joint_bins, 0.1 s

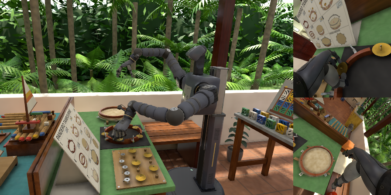R joints -20 133 33 99 110 -58 35, 549 -308 328, 0 0 -100, 100 0 0, 96, tips 15 -12 123, 21 106 124, 4 106 125, -13 107 122, -28 104 102. L joints 75 37 -85 93 40 -94 100, 616 225 22, 2 2 -100, -72 -69 -3, 23, tips 16 -21 107, 17 -72 108, 6 -45 65, -10 -42 57, -22 -41 53. Torso joints 611. Base. Camera 652 1300 581, -17 -95 -26, -99 17 4

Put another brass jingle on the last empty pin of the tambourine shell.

128 128 128 128 128 128 128 255 128 128 128 128 128 128 128 128 128 128 128 128 128 128 128 127 128 128 128 127 129 128 20 128 128 128 128 128 128 128 128 128 128 128 128 128 128 128 128 128 128 128
